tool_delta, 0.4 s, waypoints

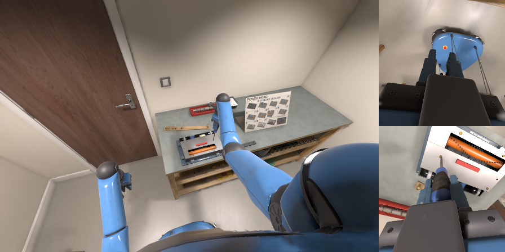R 184 702 607, -1 100 0, -65 -1 -76, 30. L -331 762 227, 0 100 0, 96 0 27, 22. Base. Head -16 49. Camera 1766, 0 76 66, 100 0 0

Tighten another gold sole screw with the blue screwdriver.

R499498500500501395470 L500500500500500500500 B500500500 E502500
